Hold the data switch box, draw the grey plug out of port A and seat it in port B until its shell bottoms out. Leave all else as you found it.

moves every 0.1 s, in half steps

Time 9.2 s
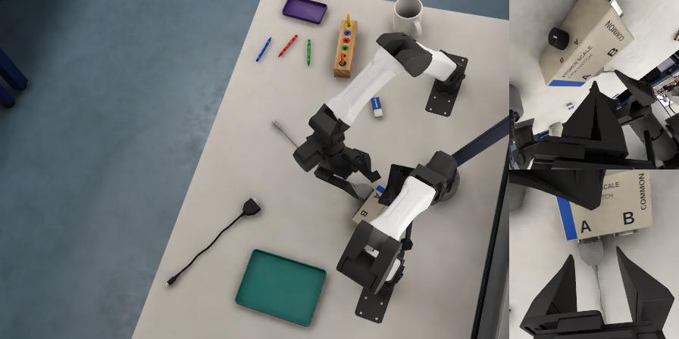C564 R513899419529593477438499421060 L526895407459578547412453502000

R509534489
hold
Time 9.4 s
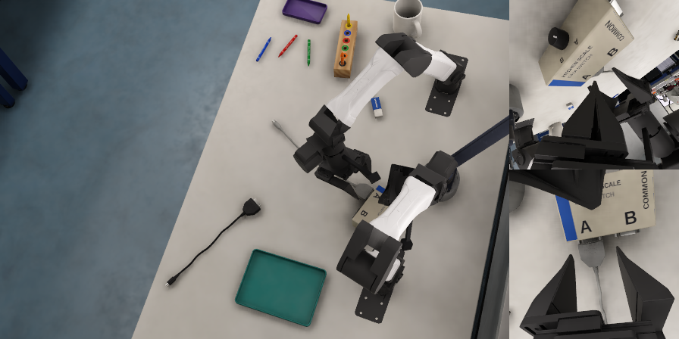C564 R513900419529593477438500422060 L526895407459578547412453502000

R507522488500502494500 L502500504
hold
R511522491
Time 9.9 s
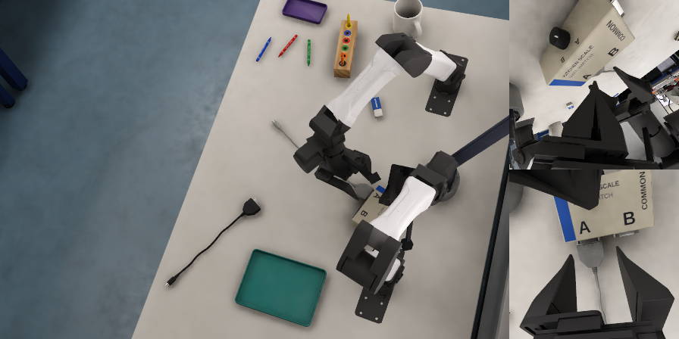C564 R513900419529593476438499422060 L527895407460578548412453502000

R514538493503502492500 L532526508
R516544493503502490500 L541522515504500500500
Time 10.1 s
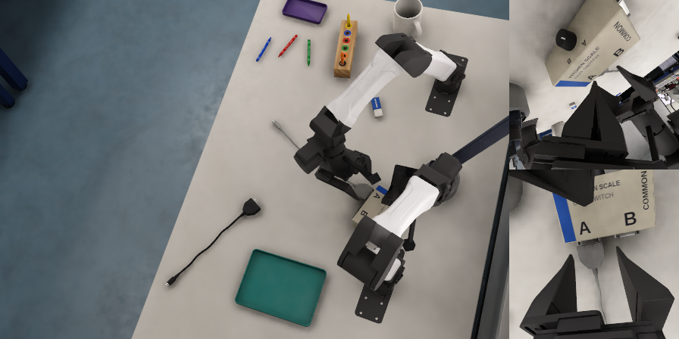C564 R513901419529593477438500422060 L529897407460578547412452504000

R516548493 L533522512506498500500
R516552493503502490500 L518520507506496500500
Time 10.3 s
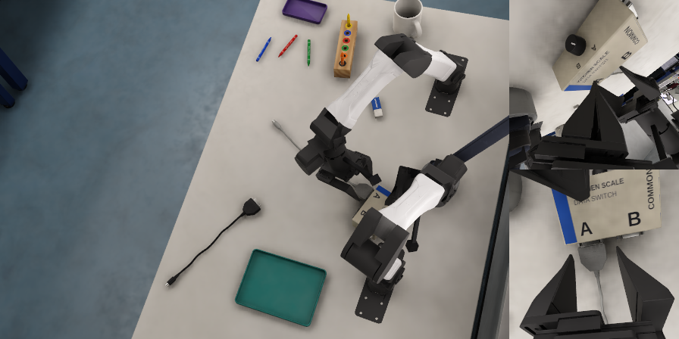C564 R514903419530593477438501422060 L531899407459579546413452505000

R519552491503502490500 L508520505
R519552491 L502520504506496500500
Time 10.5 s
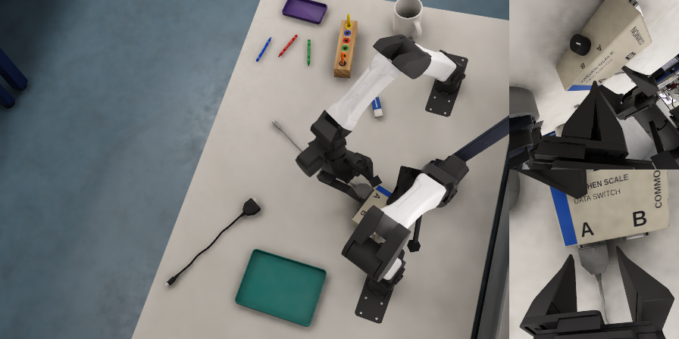C564 R515906419531593478438502422060 L532900407459579547412452504000

R519548491503502492500 L500522502
R519544491503502492490 L498522502
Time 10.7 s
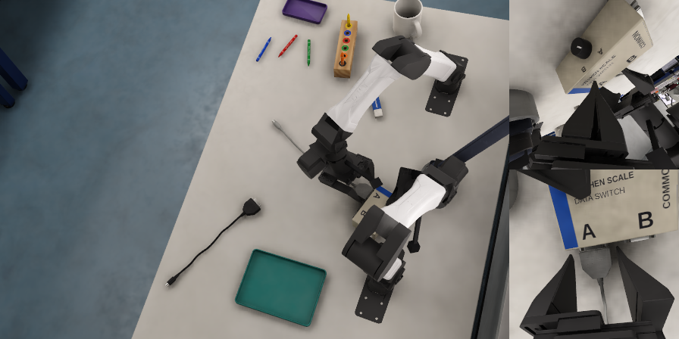C564 R515908419531592479438503422060 L531901406459579546412452504000

R512540495 L502524502
R506536500502502496480 L504526498502498498500
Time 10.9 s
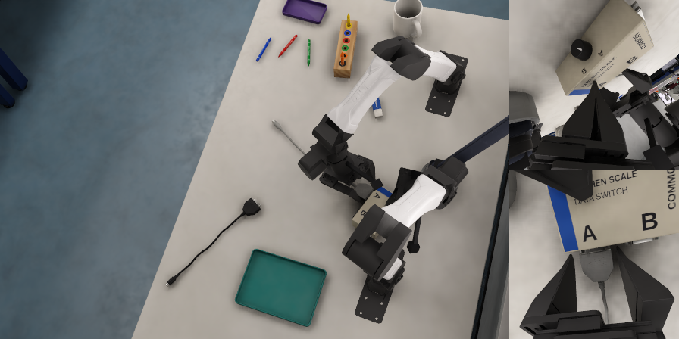C564 R516909419532592479438504422060 L531901407459578547413451504000

R502532502 L511538487494498494500
R502528502502500496460 L520554473485496485500
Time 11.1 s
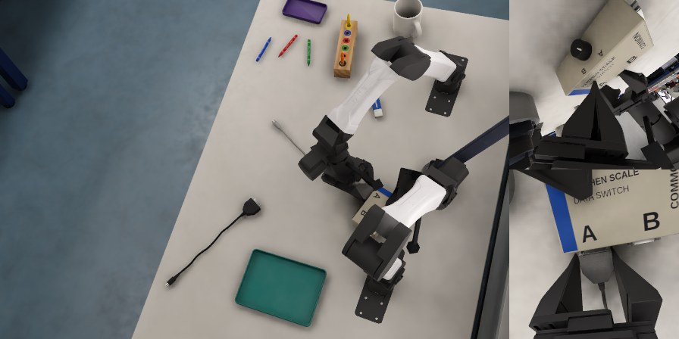C564 R515910419531593478437502422040 L531901407459578548413451504000

R502524502502500496460 L525568462477494480500
R506524504504500494490 L527580450471492476500
R506524504504500494490 L527582448469490476500
R508524505504500494490 L527582448
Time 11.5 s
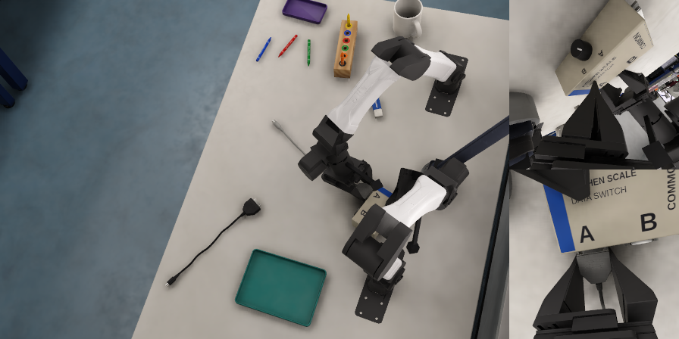C564 R515910419531593478437502422039 L531903406459578547413451505000

L529580448
hold
hold
L531576450
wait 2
R477508515504510506500 L536588438466488470500
R448492527505520518500 L539600428460488465500
R428486533504532528500 L541604425458486463500
R411484540506542534500 L543606421456486463500
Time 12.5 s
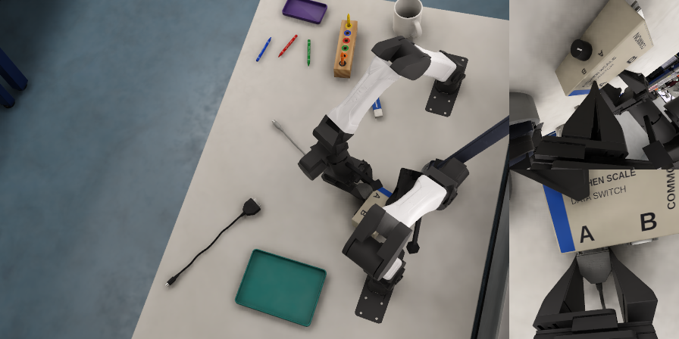C564 R514910420530593477435502424039 L532903406459578547413451505000

R399490544508534537500 L543608421
R389498543510520537500
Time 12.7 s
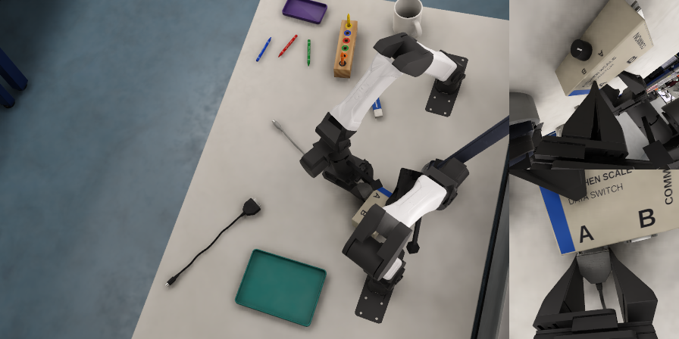C564 R514910420527593476431501427039 L532903406459579547413451505000

R389502545510500535500
R389506547512486535500
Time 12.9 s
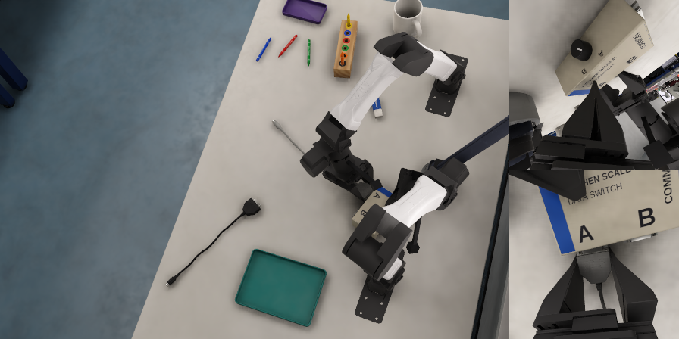C564 R514910420527593476432501427039 L532903406459578547413451506000

R391506549512476533500
R393504549512476533500
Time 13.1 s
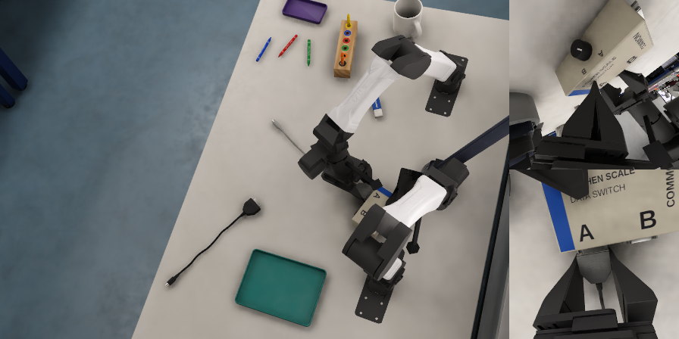C564 R513910420530593478437502422039 L532903406459578547413451506000

R397500549512492537500
R399492550510510539500
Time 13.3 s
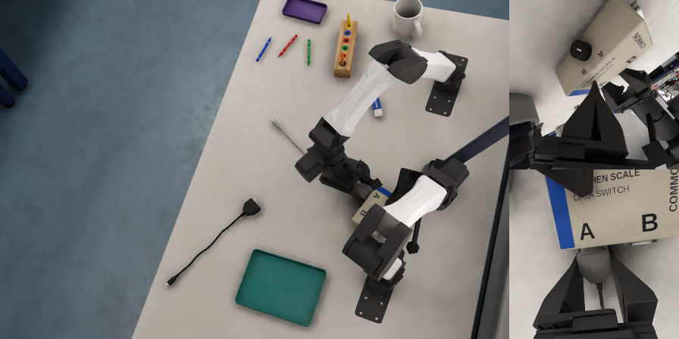C564 R513910420531593480442502419039 L531903406459578547413451505000

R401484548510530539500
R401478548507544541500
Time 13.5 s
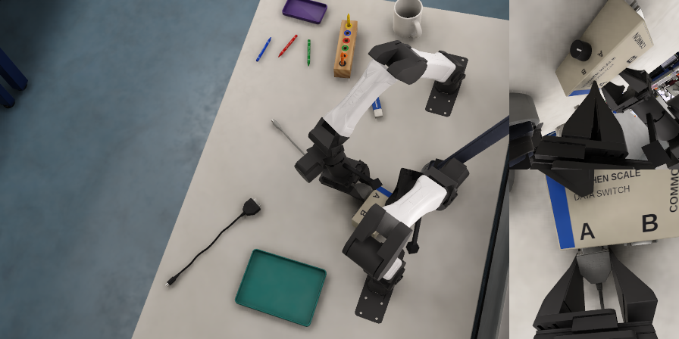C564 R513910420531593479442502419039 L531903406459578547413451505000

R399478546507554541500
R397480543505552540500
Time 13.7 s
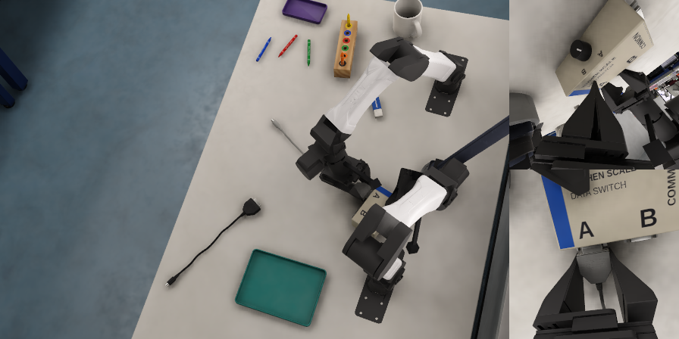C564 R512910421528593478436501424039 L531903406459578547413451505000

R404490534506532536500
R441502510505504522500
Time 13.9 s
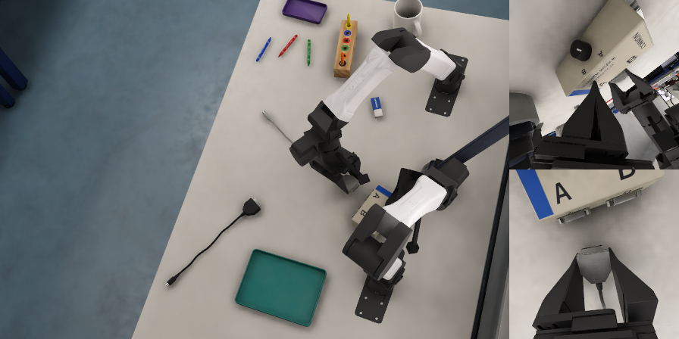C564 R503908426516596477427496432040 L531903406459578547413451505000

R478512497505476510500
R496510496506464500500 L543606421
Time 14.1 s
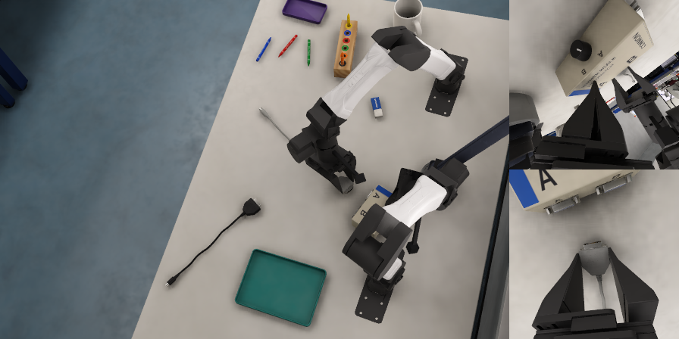C564 R501908425513597477428494431034 L531903406459578547413451505000

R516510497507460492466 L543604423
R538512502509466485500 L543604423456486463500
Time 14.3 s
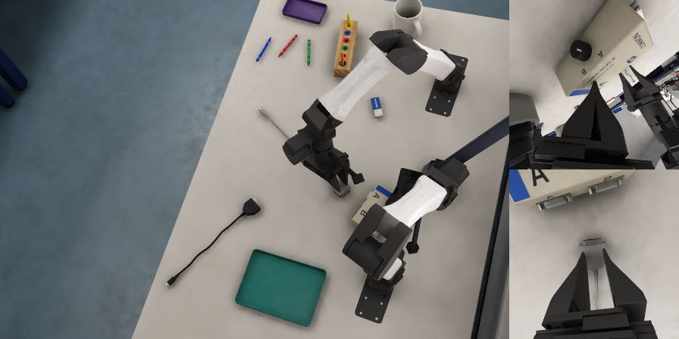C564 R499908424513597477433492426014 L531903406459578547413451505000

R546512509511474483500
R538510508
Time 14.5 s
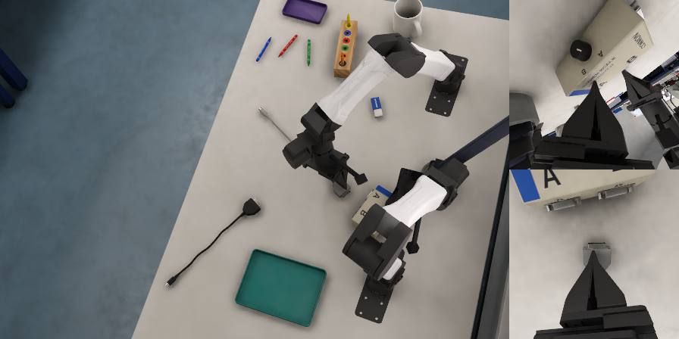C564 R502908424517597480438495422000 L531903406459578547413451505000

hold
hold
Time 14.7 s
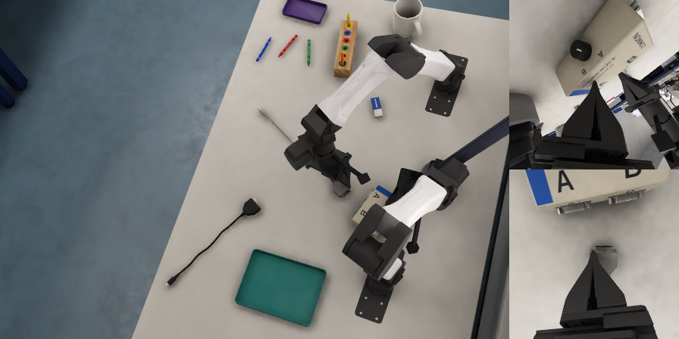C564 R504908425520596482439498420000 L531903406459578547413451505000

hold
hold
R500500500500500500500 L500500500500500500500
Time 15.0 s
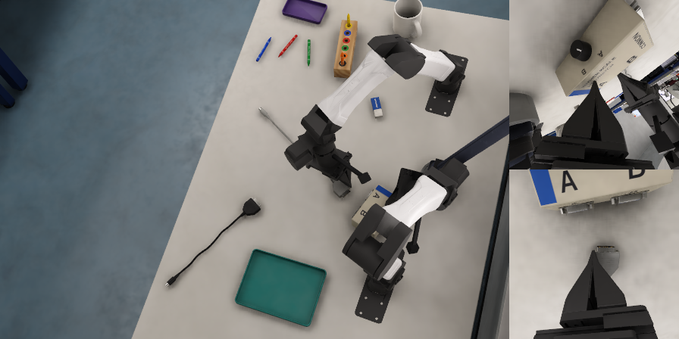C564 R504908425520596482440498420000 L531902407458577548414450505000

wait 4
R496494500500506496500
R492488497499510492540
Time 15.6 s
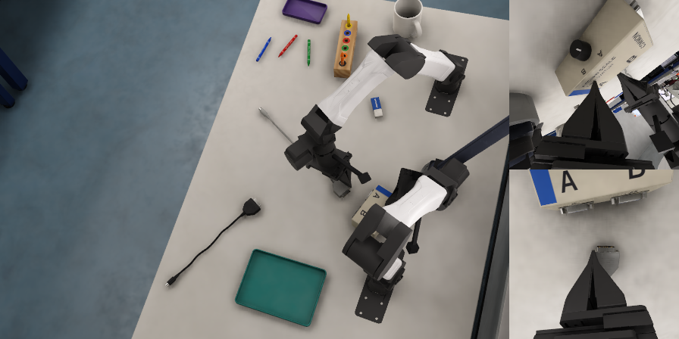C564 R504908425520596482440498420000 L531901407458577548414450505000

R488488497499518488540
R484490493499526484540
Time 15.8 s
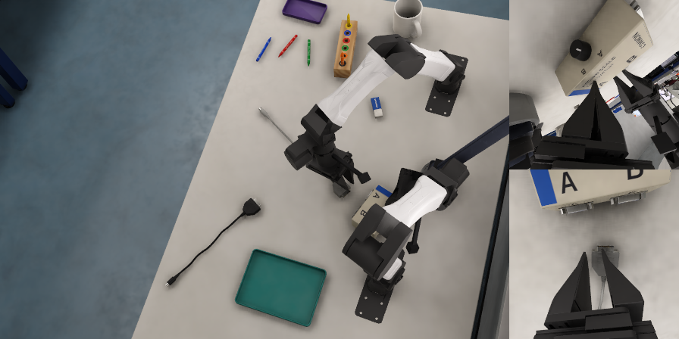C564 R503907425521596482438498421032 L531901407458577548414449505000

R482498495497532480528
R482506495497534478500
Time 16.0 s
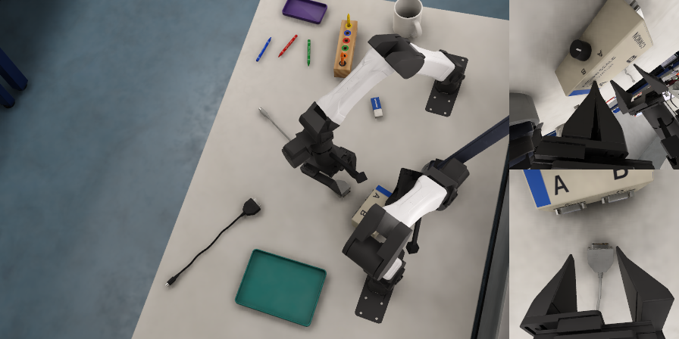C564 R502905425521596480434498425060 L531901407458577548414449505000

R478514493495534480500
R475518486495530484500
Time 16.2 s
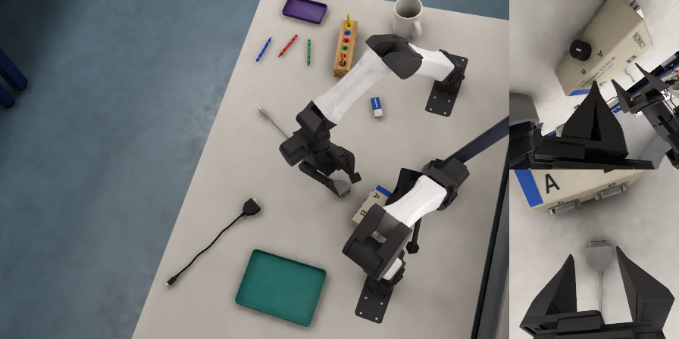C564 R501906425523595478429501429060 L531901407458577548414449505000

R483526489495524486500
R494536494499518486500
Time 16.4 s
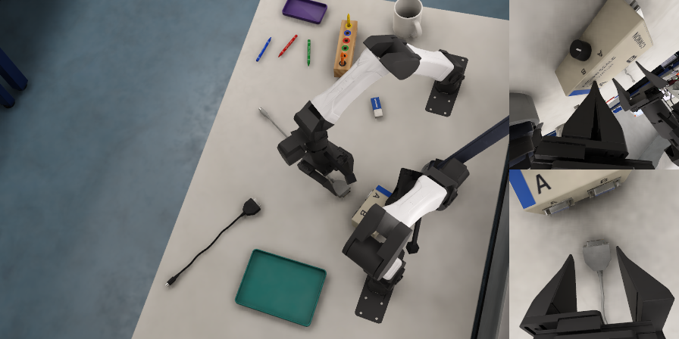C564 R500907425524594476426503433060 L531901407458577548414449505000

R500542498499514488500
R502546500
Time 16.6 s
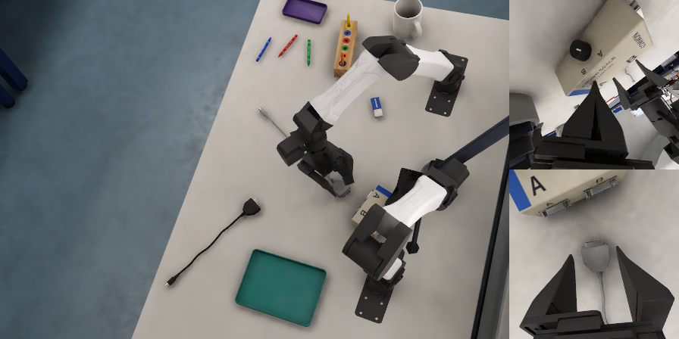C564 R499907424525594476424503435060 L531901407458577548414449505000

R504548500
R502546500499506492490
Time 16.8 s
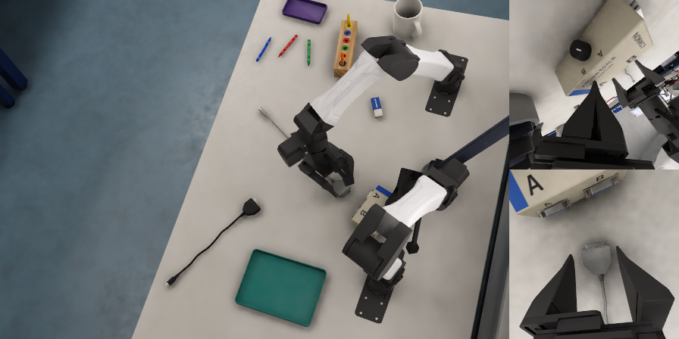C564 R500909424526594476424504436060 L531901407458577548414449505000

R498542500
R498538500498504494490
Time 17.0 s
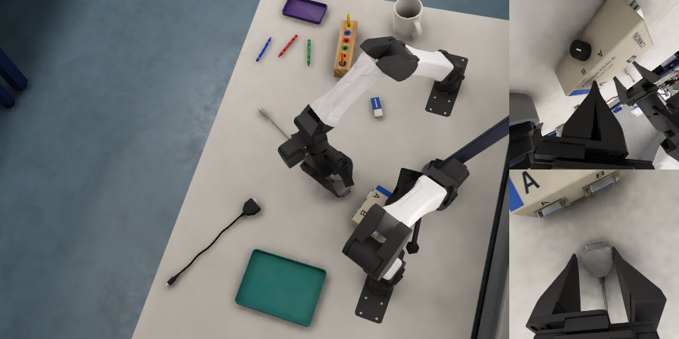C564 R500911424526593476423504436050 L531901407458577548414449505000

R502534500500502494500
R504534500502500496500
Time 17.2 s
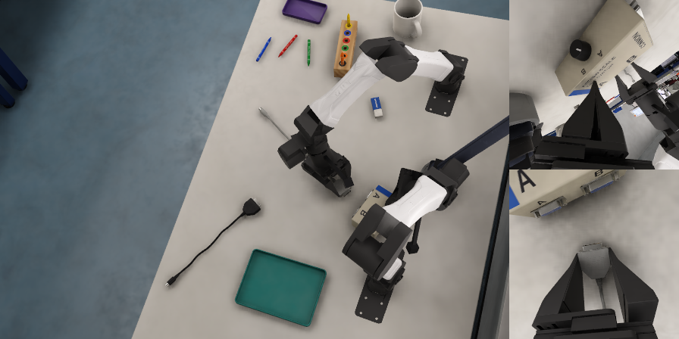C564 R500912424526593475423504436040 L531901407458577548414449505000

R506530500502498496500
R506530500502498496460
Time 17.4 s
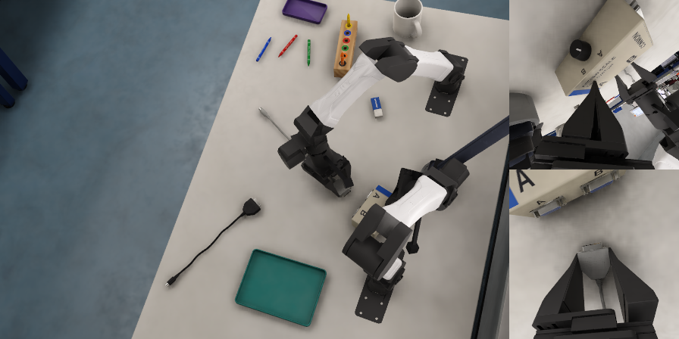C564 R500912424526593475424504436040 L531901407458577548414449505000

hold
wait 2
R508514497500494496500 L504492496495500492500
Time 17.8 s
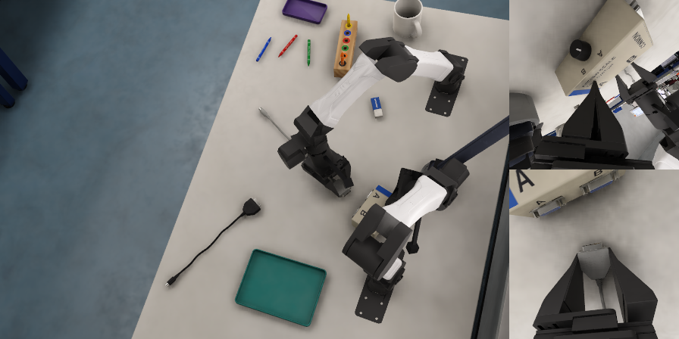C564 R500912424526593475424504435039 L531901407457577548414449504000

R511498489500490496500 L502476496491496487500
R515490481498486496500 L497466488487488483500
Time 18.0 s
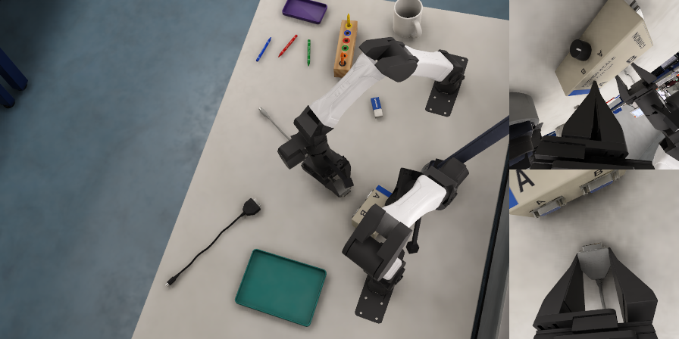C564 R500912424526593476424504435039 L531901407458578547413451504000

R518484473496480494500 L489462477485480483500
R520484467496476494500 L480470465481476487500
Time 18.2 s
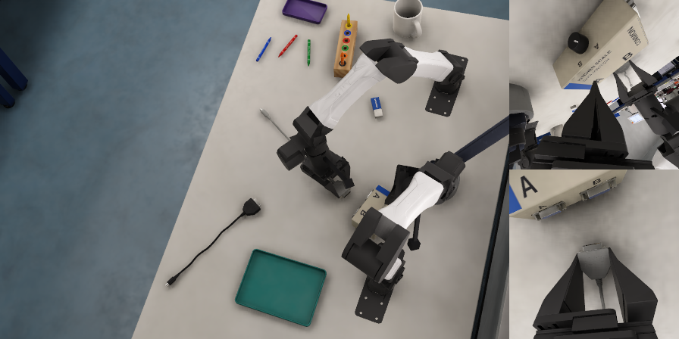C564 R500909422526593476427503432039 L530898407459580544411455501000

R524492468496474494500 L469486448474474492500
R528500472499476492500 L462506435468472498500
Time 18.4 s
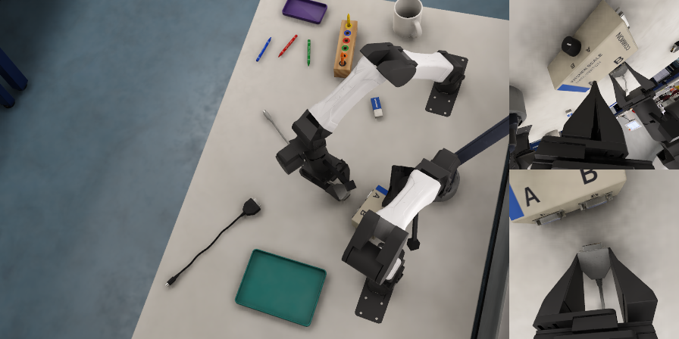C564 R500908419526593476430501428039 L528898404458583537411455498000

R530506478499476490500 L462520433468474500500
R525508480499480490500 L475528450
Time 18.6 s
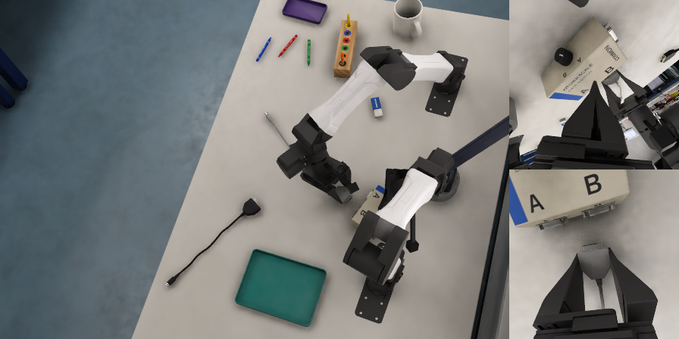C564 R501908418528593477434502425039 L525898401456585530411455496000

R521508483499484492500 L488534469484486499500
R519506481501490490500 L495534478
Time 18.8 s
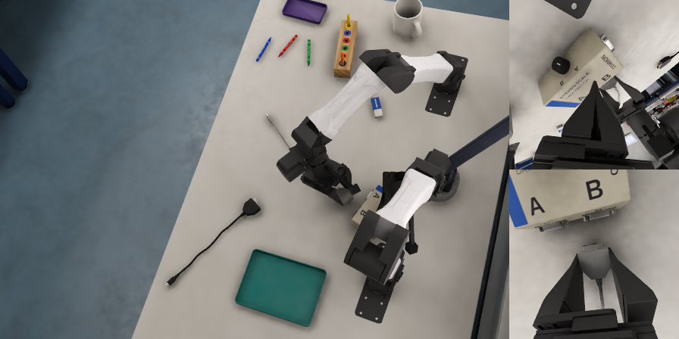C564 R502908417529593478436502423039 L524900399455585526411454495000

R519506479503498490500 L501530486492492497500
R518506477 L503528492
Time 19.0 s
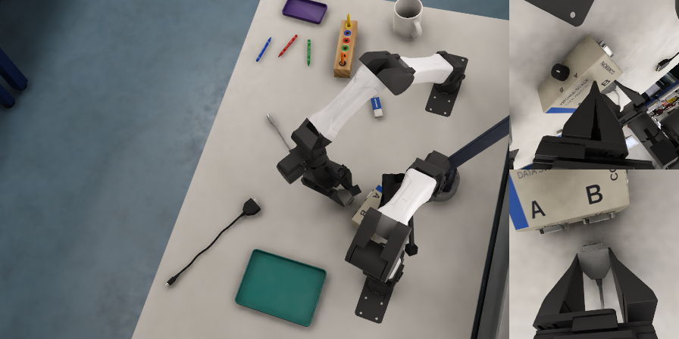C564 R502908416529593479437502423039 L524901398454585524411454496000

R520508477 L504526496
R520508477 L504526498
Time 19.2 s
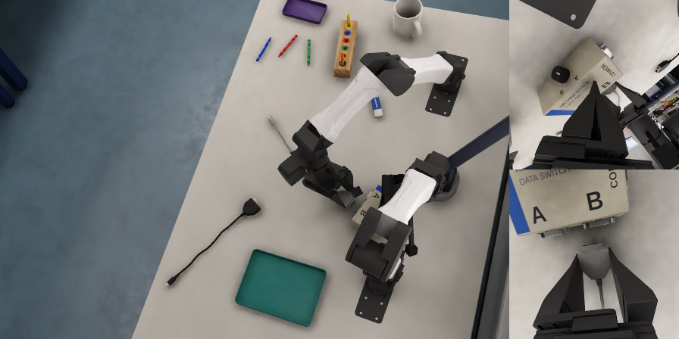C564 R503908415530593479437503423039 L524902398454586524411454495000

R516510477 L506528496
R516510477 L510534495499494492500
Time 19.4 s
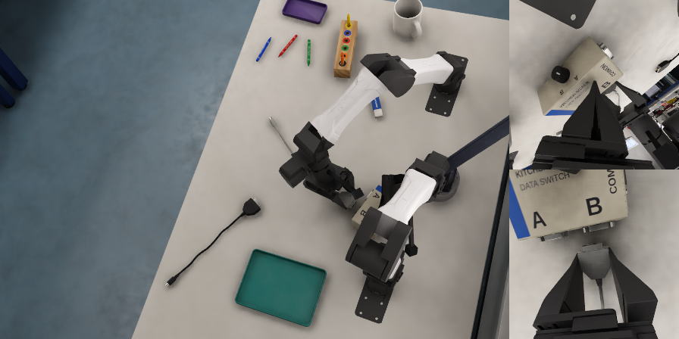C564 R504908414530593479437503423039 L524902398454586524411454495000

R513510479 L516542493497492488500
L525556488495490482500
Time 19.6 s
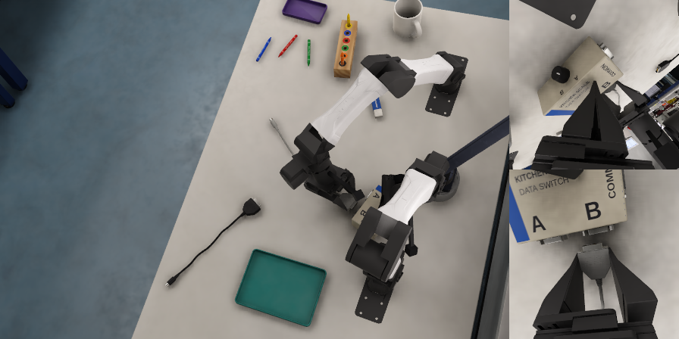C564 R504908413530593479437503423039 L524902398454586524411454495000

L535570484492488475500
L537572482492488475500
hold
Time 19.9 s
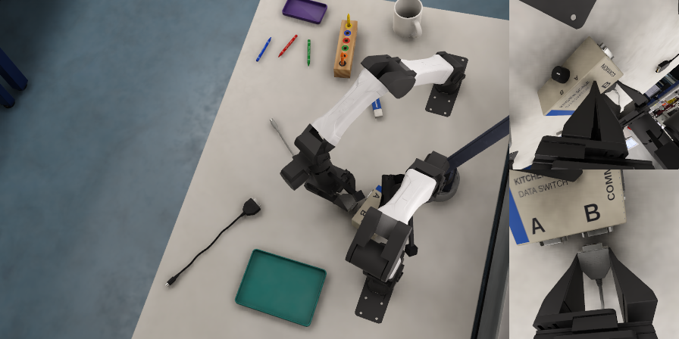C564 R504908413530593479437503423039 L524903397454586523411454496000

hold
R513506483498496494500
R515504479496492494500
R520504471
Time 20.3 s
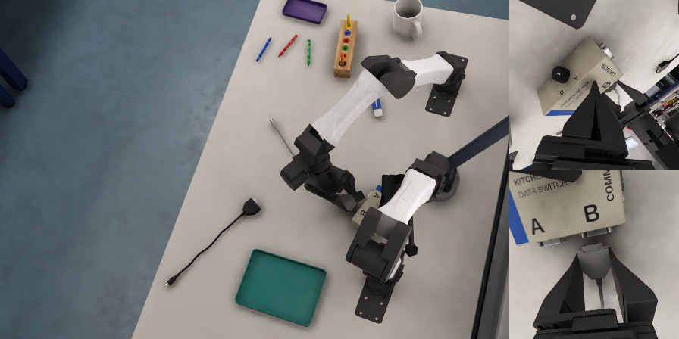C564 R504908412530593479437503422039 L524903397454586523411454496000

R522504469499496492500
R524506471
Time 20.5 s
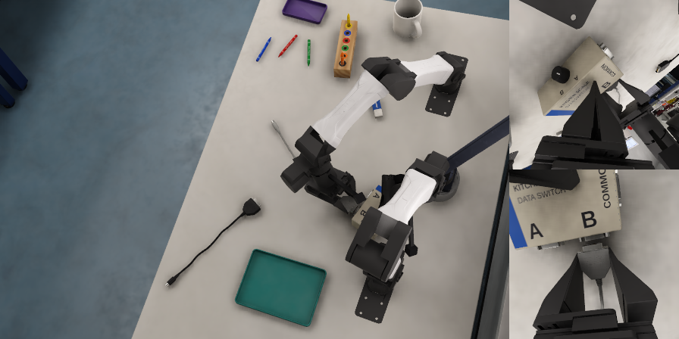C564 R505907411530593479438502421039 L524903397454586523411454496000

R524508473
R520508477
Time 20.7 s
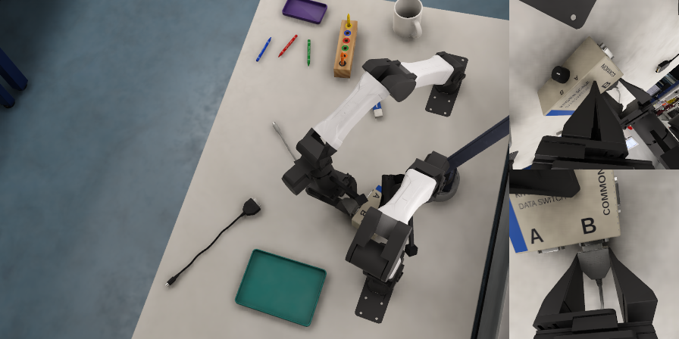C564 R505907410530593479439502421039 L524903397454586523411454496000

hold
R518510475
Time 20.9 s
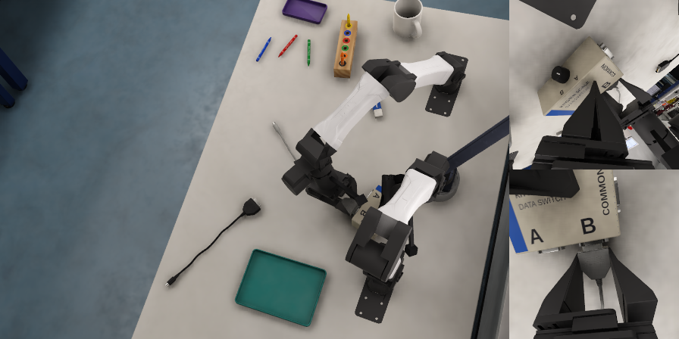C564 R505907410530593480438503421039 L524903397454586523411454496000

R518510475
R516510473
